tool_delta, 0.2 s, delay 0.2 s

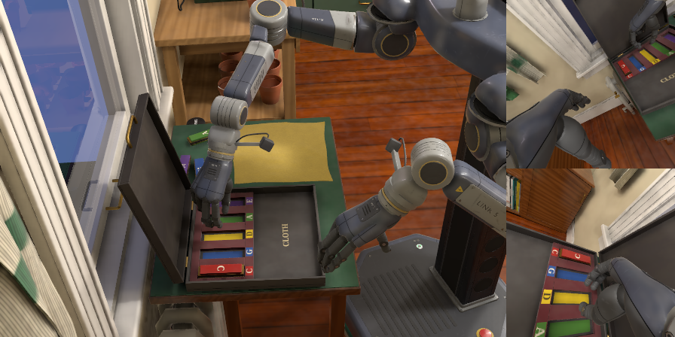R -138 1015 1005, 0 100 0, -42 0 -91, 29, tips 15 25 124, 24 68 125, 7 69 125, -10 41 64, -22 39 58. L 132 888 770, 0 100 0, 99 0 15, 96, tips 15 12 123, 21 -106 124, 4 -106 125, -13 -107 122, -28 -104 102. Base. Camera 1092, -4 66 75, 100 6 0

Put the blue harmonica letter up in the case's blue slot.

R469436500500501535501t500500500r500499502l501500501 L500500500 B500500500
